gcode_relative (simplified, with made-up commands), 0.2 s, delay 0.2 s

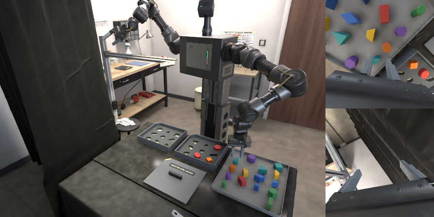R 528 -471 657, 60 -62 -50, 80 44 41, 110. L 335 462 94, 0 0 -100, 64 -77 0, 34. Base. Camera 1201 874 815, -58 -69 -43, -75 66 -4

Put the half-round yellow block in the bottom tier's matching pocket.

T2 G91 G1 X-21.2 Y44.4 Z-0.9 A0.1 B-0.1 C-4.0 S34.5
